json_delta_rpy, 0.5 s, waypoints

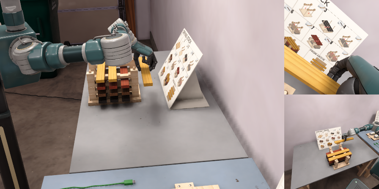R 555 -123 197, 1 1 -100, 93 -37 1, 32, tips 15 22 124, 23 70 125, 6 70 126, -10 42 56, -22 41 51. Base. Camera -91 -1406 796, 39 80 -46, 89 -46 -5

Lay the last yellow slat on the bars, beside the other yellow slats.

{"arm": {"position": {"x": -19.8, "y": 116.6, "z": 15.2}, "rotation": {"roll": 0.1, "pitch": 0.0, "yaw": -0.5}, "grip": 0.18, "thumb": {"thumb_x": 3.1, "thumb_y": 31.1, "thumb_z": -10.0}, "index": {"index_x": -1.7, "index_y": -16.1, "index_z": -4.2}, "middle": {"middle_x": 0.1, "middle_y": -16.1, "middle_z": -6.0}, "ring": {"ring_x": -0.4, "ring_y": 0.3, "ring_z": -0.2}, "little": {"little_x": 0.4, "little_y": -0.2, "little_z": 0.2}}}
